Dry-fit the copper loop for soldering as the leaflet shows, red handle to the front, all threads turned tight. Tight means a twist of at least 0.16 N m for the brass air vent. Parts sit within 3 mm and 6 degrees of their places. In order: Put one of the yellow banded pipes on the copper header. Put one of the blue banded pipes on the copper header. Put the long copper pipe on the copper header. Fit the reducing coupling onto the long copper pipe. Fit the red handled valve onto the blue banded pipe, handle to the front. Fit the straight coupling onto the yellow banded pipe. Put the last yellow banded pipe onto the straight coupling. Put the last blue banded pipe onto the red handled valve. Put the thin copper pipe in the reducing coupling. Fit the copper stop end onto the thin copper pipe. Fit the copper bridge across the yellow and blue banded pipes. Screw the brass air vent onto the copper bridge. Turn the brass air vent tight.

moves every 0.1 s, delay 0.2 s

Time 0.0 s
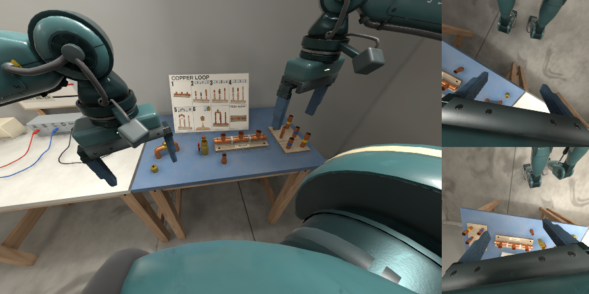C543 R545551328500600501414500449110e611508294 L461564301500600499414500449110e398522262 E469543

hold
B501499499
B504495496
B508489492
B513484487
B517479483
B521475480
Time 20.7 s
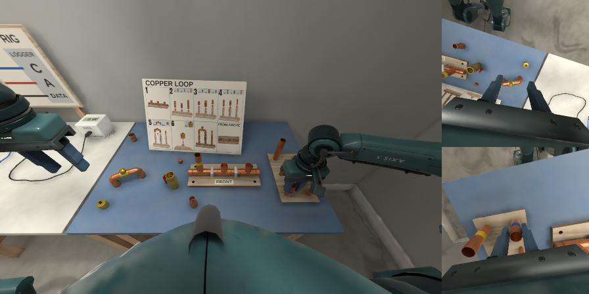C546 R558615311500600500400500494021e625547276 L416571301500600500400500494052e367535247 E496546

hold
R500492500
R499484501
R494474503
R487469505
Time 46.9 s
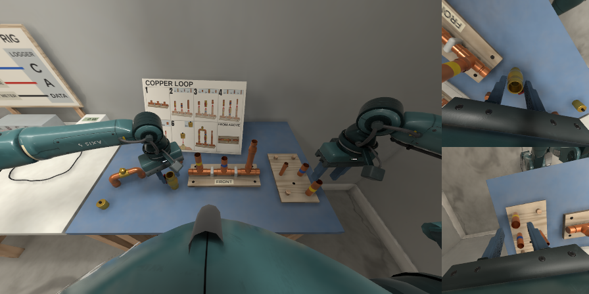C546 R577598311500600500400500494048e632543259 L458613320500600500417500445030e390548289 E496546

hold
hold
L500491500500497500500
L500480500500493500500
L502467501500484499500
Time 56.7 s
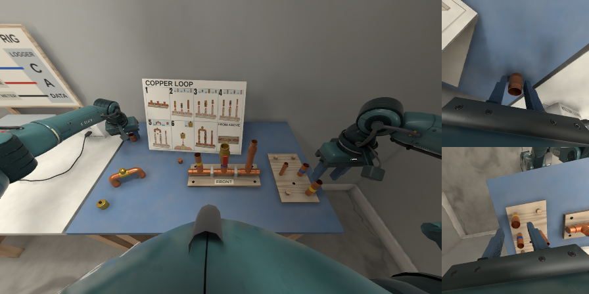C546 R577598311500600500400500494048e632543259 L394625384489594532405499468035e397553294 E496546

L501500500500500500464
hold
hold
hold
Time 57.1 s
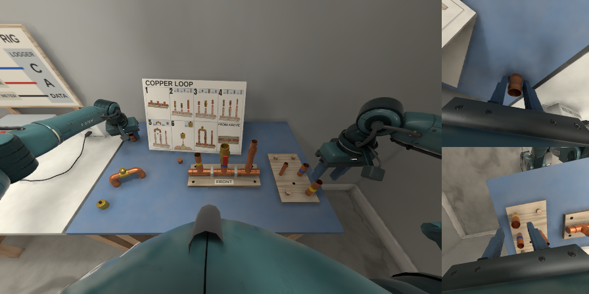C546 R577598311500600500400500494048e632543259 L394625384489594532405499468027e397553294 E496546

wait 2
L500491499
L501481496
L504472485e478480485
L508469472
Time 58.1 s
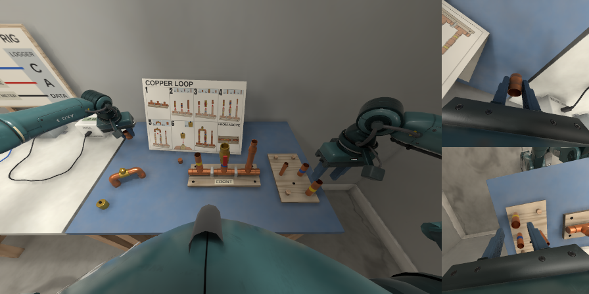C546 R577598311500600500400500494048e632543259 L399611372488594533405499468026e383543281 E496546

L541480471
L544480475
L546481479
L547481481
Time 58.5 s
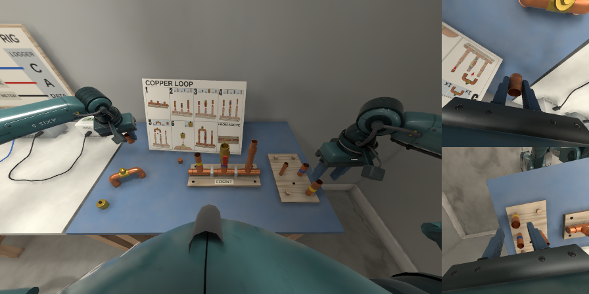C546 R577598311500600500400500494048e632543259 L413603358489594533405500468026e379540277 E496546

L549481482
L548481483e514489517
L548482483e518489520
L548482483e522489522
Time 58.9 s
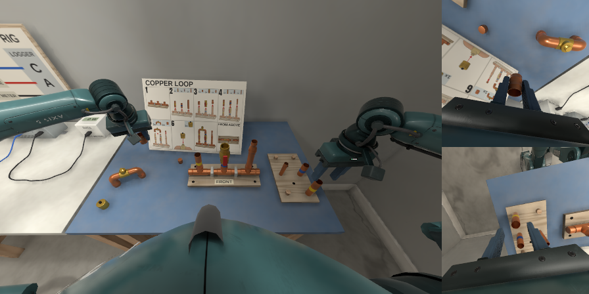C546 R577598311500600500400500494048e632543259 L433595350489594532405500468026e384536283 E496546

L548482483e524488522
L548481484500501501500e527489523
L548481483e530489523
L548483483e533488522
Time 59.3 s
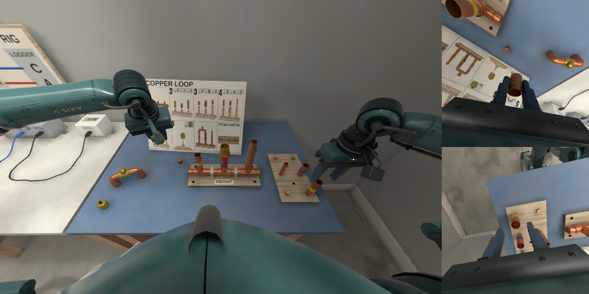C546 R577598311500600500400500494048e632543259 L453587343489594532405500468026e394532292 E496546

L546486483
L543492485
L530504490
L516513495
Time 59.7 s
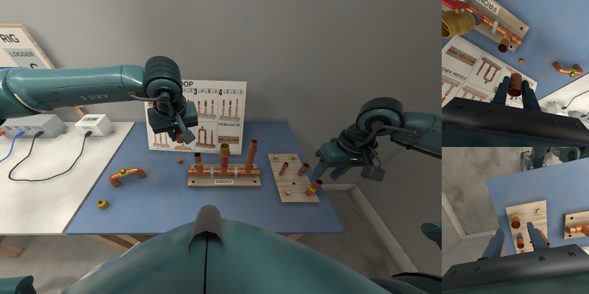C546 R577598311500600500400500494048e632543259 L473580336488594533405499468026e408527301 E496546

L506514498
L502510499
L500506500
L500504500
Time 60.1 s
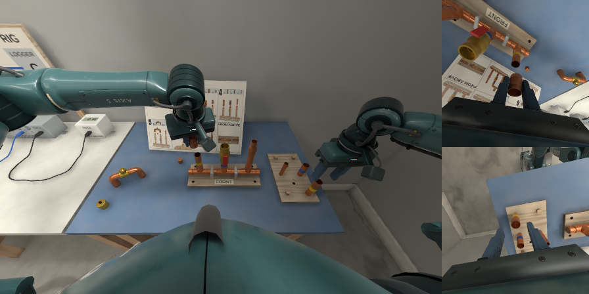C546 R577598311500600500400500494048e632543259 L479585333488594532405499468026e412529303 E496546

L500503500
hold
hold
hold
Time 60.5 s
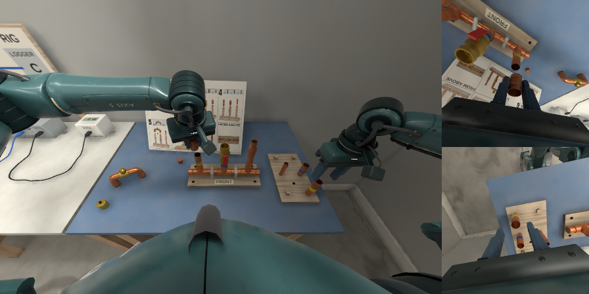C546 R577598311500600500400500494048e632543259 L479586333489594532405499468026e412530303 E496546

L502504498
L504508497500500499500
L504512497
L502512499
L501512500
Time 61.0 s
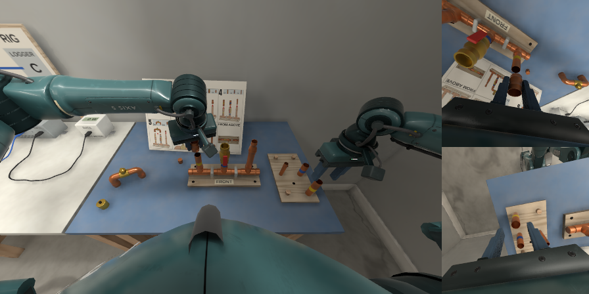C546 R577598311500600500400500494048e632543259 L480588333489594532405500469026e412532303 E496546

L500512500
L500512500
L499512500
L500510500
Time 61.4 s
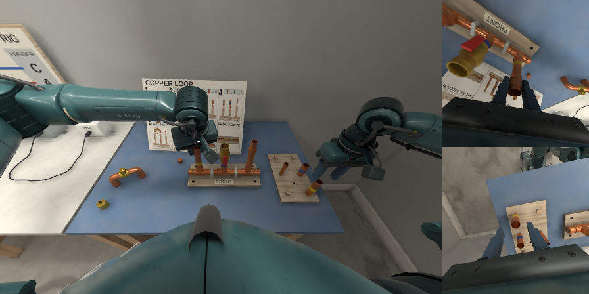C546 R577598311500600500400500494048e632543259 L481593332489594532405500469026e413534304 E496546

L500508500
L500505500
hold
hold
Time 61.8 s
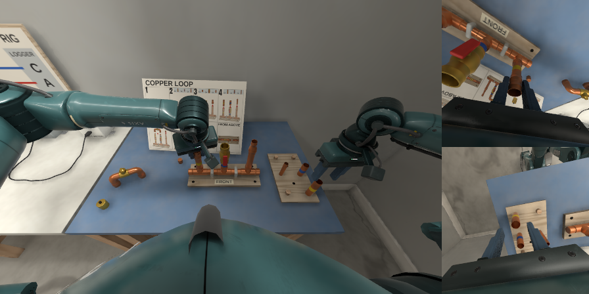C546 R577598311500600500400500494048e632543259 L481597332490594533405500469026e413536304 E496546

L500500500500500500500
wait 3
L500500501500500500515
hold
hold
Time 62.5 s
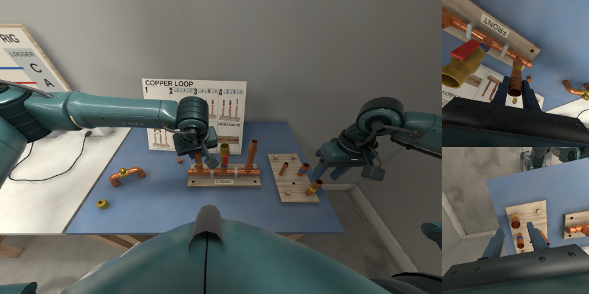C546 R577598311500600500400500494048e632543259 L481597332490594533405500469030e413536304 E496546

hold
R500500500500500500494
R500506500 L500496500
R499513500500500500492 L499491500
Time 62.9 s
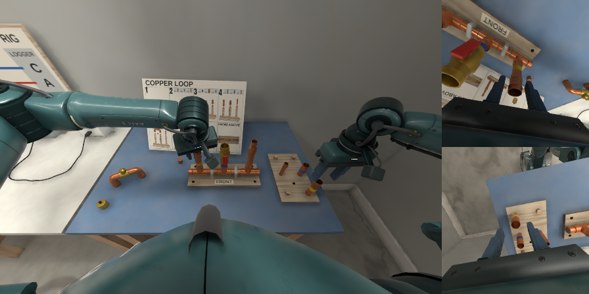C546 R577598311500600500400500494048e632543259 L481597332490594533405500469041e413536304 E496546

R500521500 L499483500
R500525501500500500492 L500477500
R500522500 L500477500
R500516500 L500481500
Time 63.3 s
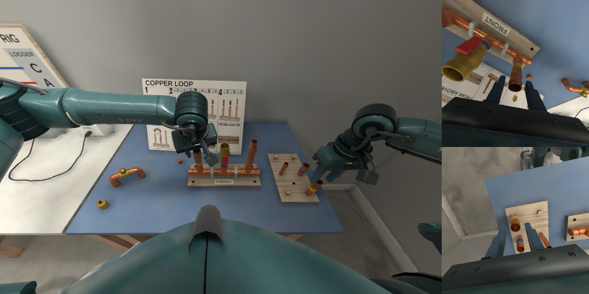C546 R577604311500600500400500494035e632545259 L481592332490594533405501469041e412533303 E496546

R500509500 L500489500
hold
L500500500
R500499500500500500468
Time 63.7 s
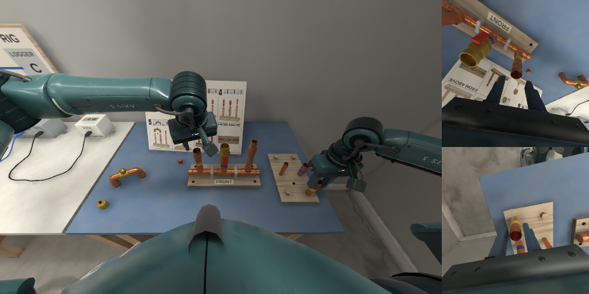C546 R577610311500600500400500494032e632546259 L481585332490594533405500469041e412530303 E496546

hold
hold
hold
hold
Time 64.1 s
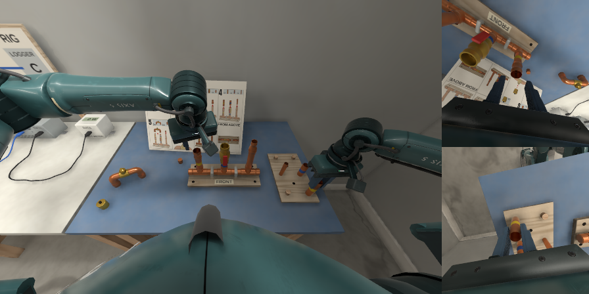C546 R577610311500600500400500494021e632546259 L481585332490594533405500469041e412530303 E496546

hold
R500492500 L492497496499500500510
R500483500 L482494491498501500500
R499470500 L470490486496502499500
R497461501 L462488481495504499500
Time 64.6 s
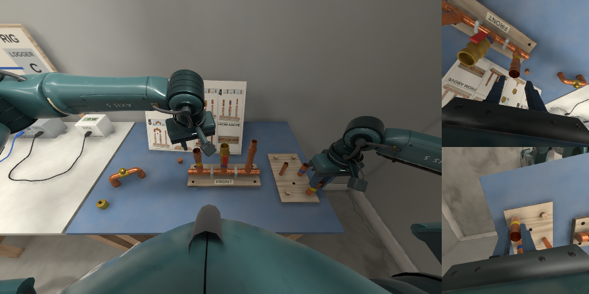C546 R577607311500600500400500494021e632545259 L477584331490594531405500469051e409530301 E496546

R495452501 L456486478494505499500
R491447501 L453486477493506499500
R485447503 L452486477491506499500
R479449505499499501500 L452485476491506499500
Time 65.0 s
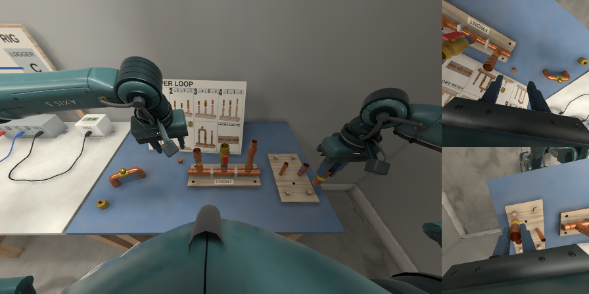C546 R575588312500600500400500494021e631543261 L460578322494597524403500476051e391529289 E496546

R471454507e483494541 L453485476491506499500
R463460509 L452485476491506499500
R455471511 L452485476491506499500
R449480512 L452486477492506499500
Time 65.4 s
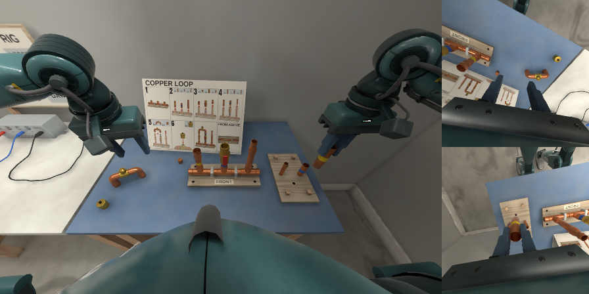C546 R564569315500600500400500494021e624541278 L440572313497599513401499484051e376530271 E496546

R446487512500500501500e469457534 L453489477493505500500
R445491512e469451527 L457493479494504500500
R445492514e462464529 L468502484495503500500
R443494514 L480510491496502500500
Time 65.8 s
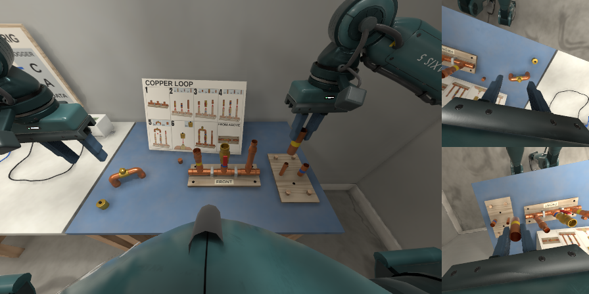C546 R543562319500600500400500494021e611529294 L421567303499600503400500492051e368533253 E496546

R445494514 L491509497
R445494513499500501500e453485524 L498503499
R445494513e450480519
R445494513e450483515
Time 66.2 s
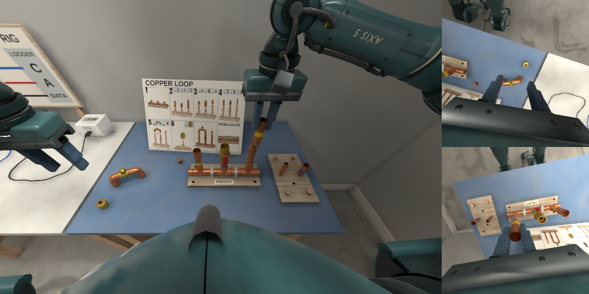C546 R519559325500600500400500494021e591522307 L416570301499600500400499494051e367535247 E496546

R445496513
R446499513
R449507513
R456515511
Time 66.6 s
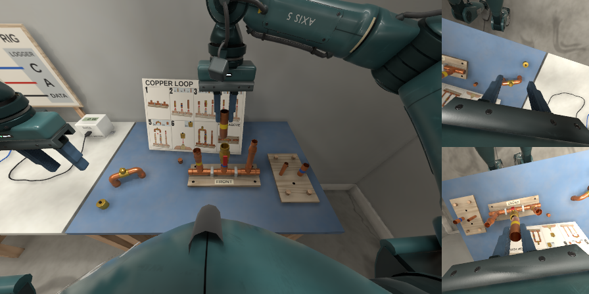C546 R497558330501600500400501494021e569517313 L416570301499600500400499494051e367535248 E496546

R471521508
R486522504
R497517502
R500511501
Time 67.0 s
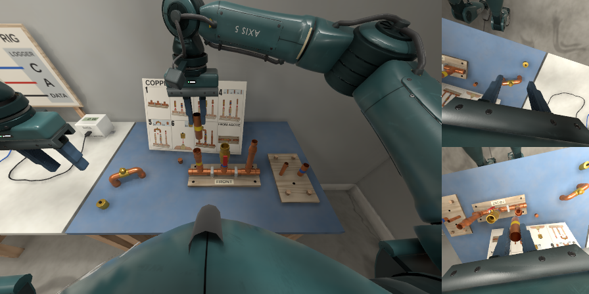C546 R483565333500600500400500494021e557521315 L416570301499600500400499494051e367535248 E496546

R501507501
R500506500
hold
hold
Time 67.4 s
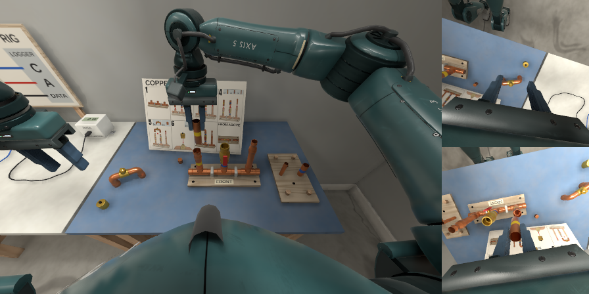C546 R483569333500600500400500494021e557523315 L416570301499600500400499494051e367535248 E496546

hold
R498503498499500500500
R495507495
R495511495498500500500
R497512497
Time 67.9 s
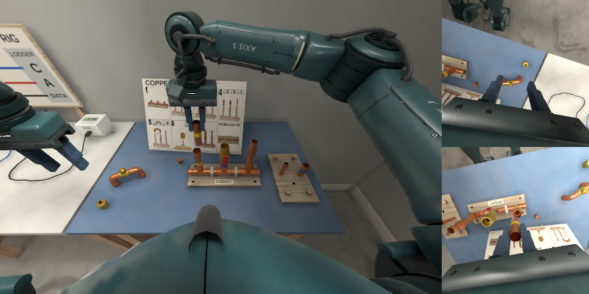C546 R483570333500600499400500494021e556523315 L416570301499600500400499494051e367535248 E496546

R499512499
R500512500
R500512500
R500512500
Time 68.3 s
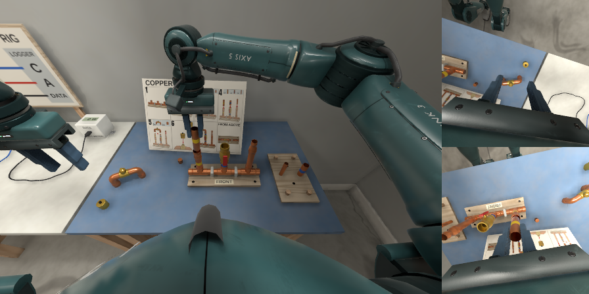C546 R481575332500600498400499493021e556526316 L416570301499600500400499494051e367535248 E496546

R500510500
R500508500
R500505500
hold
